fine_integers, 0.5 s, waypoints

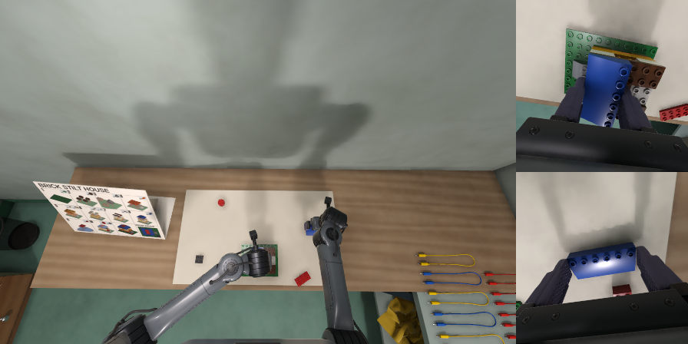R 328 -265 841, 0 0 -100, 1 -100 0, 94. L 194 2 895, 0 1 -100, -1 -100 -1, 47. Base. Head 0 68. Camera 217 0 1765, 37 0 -93, 0 -100 0
32826,-26503,84067,31402,177,-47,9378,19372,222,89511,-31346,198,-45,4683,0,0,0,-12,11870

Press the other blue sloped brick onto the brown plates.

32760,-26427,84028,31402,179,-43,5189,19353,245,89308,-31386,225,-28,6182,-6,13,0,2,11869
